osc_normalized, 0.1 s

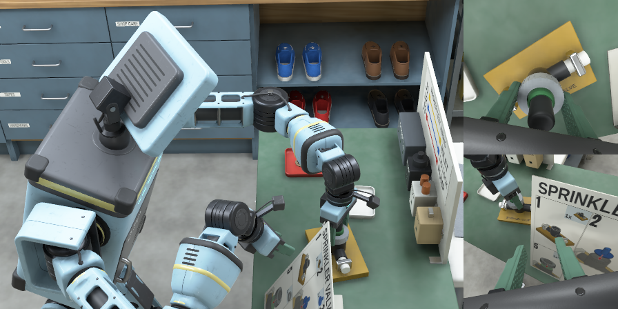R 477 -94 259, 44 46 -77, 72 -70 -1, 42. L 577 124 87, -1 0 -100, -34 -94 0, 58. Base. Camera 699 -1218 1501, -21 73 -65, 97 23 -5

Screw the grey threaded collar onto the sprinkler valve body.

[0.000, 0.000, 0.000, 0.000, 0.000, 0.000, 0.24, 0.000, 0.000, 0.000, -0.006, -0.002, -0.076, -0.27, 0.000, 0.000, 0.000]
